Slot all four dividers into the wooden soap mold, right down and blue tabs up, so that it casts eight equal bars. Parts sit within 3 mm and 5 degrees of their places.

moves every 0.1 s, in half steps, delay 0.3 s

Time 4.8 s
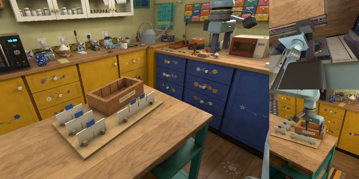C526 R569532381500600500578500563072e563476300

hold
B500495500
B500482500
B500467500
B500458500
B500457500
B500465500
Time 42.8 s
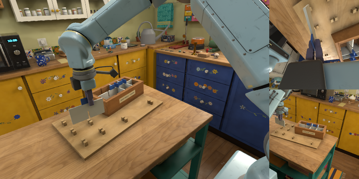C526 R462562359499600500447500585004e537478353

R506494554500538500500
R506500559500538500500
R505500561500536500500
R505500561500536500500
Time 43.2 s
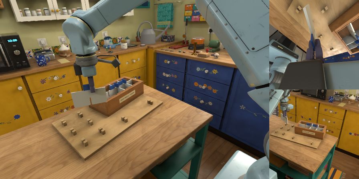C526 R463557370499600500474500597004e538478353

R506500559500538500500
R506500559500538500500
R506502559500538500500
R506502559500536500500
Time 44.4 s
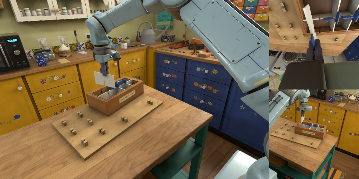C526 R466558407499600499554501584004e534490363

R500508500
hold
hold
hold
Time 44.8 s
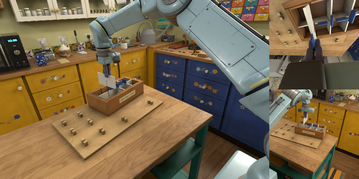C526 R467562411499600499561501579004e533494366

hold
R500514500501502498500
R499528502503502499500
R499532502
R502524501
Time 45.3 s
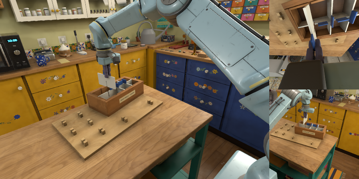C526 R467562411499600499561501580004e533494366

R500520500
R500520500
R500528500
R500534500
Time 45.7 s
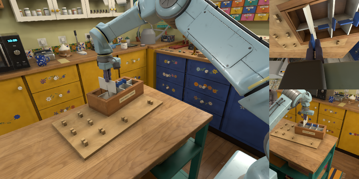C526 R467569412499600500561500579004e532496367

R500536500
R500534500
R500534500
R500534500
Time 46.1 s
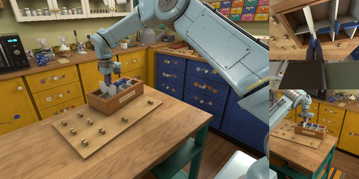C526 R467575412499600500561500579004e531499368

R500526500
R500514500
hold
hold
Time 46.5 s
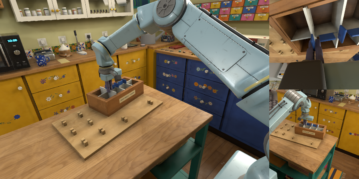C526 R467582412499600500561500579004e531501369

hold
R500500500500500500510
R500500500500500500507
hold
hold
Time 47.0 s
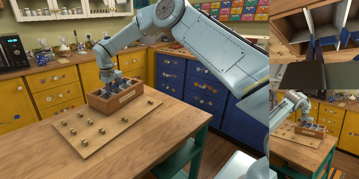C526 R467584412499600500561500579004e530502370

R498492499500500500507e504500502
R495478496e503492497
R496454494e503480488
R498428495e503470482
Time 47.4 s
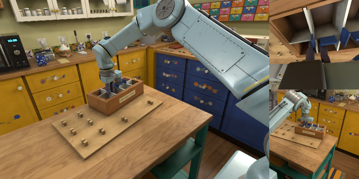C526 R467584412499600500561500579013e530502370

R506414492500500500510e511458479
R517414481e523448475
R534428464500500500540
R553450446500500500540
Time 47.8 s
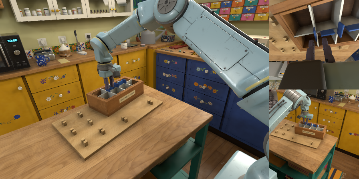C526 R466572411499600501561500579022e532495366

R564466435498500499536
R565470432498500499500
R561474437
R553478444
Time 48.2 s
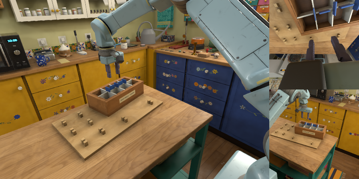C526 R475558401499600501561500579056e543480358

R541484459
R526490474
R512494488
R504498495
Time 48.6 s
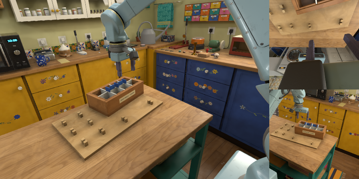C526 R486553389499600501561500579072e551470350

hold
hold
hold
hold
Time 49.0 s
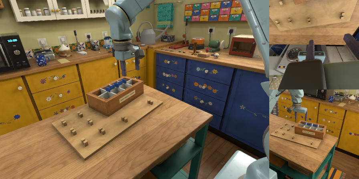C526 R490551386499600500561500579072e554467346

hold
hold
hold
hold
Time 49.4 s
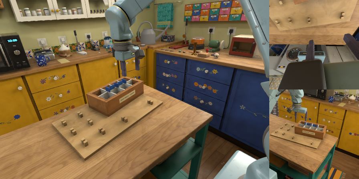C526 R490551386499600500561500579072e554467346

hold
hold
hold
hold
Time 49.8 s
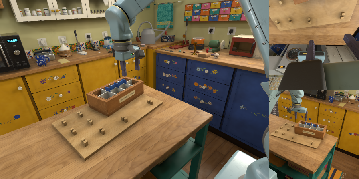C526 R490551386499600500561500579072e554467346

done
